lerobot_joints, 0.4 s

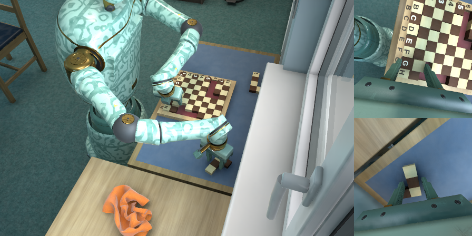R joints 100 40 -97 70 119 -95 -10, 623 -298 26, 0 0 -100, -94 35 0, 45. L joints 96 -15 -95 85 139 -139 -116, 376 -74 51, 0 38 -93, 100 0 0, 58. Torso joints 213. Base. Camera 756 -946 1100, -25 58 -78, 94 33 -5
{"right_j1.pos": 99.7, "right_j2.pos": 39.6, "right_j3.pos": -97.2, "right_j4.pos": 70.2, "right_j5.pos": 118.8, "right_j6.pos": -95.3, "right_j7.pos": -9.6, "right_grip.pos": 41, "left_j1.pos": 96.1, "left_j2.pos": -14.8, "left_j3.pos": -95.2, "left_j4.pos": 84.9, "left_j5.pos": 139.5, "left_j6.pos": -138.5, "left_j7.pos": -116.4, "left_grip.pos": 53, "t1.pos": 212.8, "forward.pos": 0.0, "left.pos": 0.0, "turn_left.pos": 0.0}

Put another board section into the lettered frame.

{"right_j1.pos": 99.6, "right_j2.pos": 39.5, "right_j3.pos": -97.2, "right_j4.pos": 70.2, "right_j5.pos": 118.7, "right_j6.pos": -95.1, "right_j7.pos": -9.7, "right_grip.pos": 41, "left_j1.pos": 91.8, "left_j2.pos": -10.2, "left_j3.pos": -91.5, "left_j4.pos": 90.8, "left_j5.pos": 132.2, "left_j6.pos": -136.1, "left_j7.pos": -117.3, "left_grip.pos": 44, "t1.pos": 212.4, "forward.pos": 0.0, "left.pos": -0.2, "turn_left.pos": -0.1}
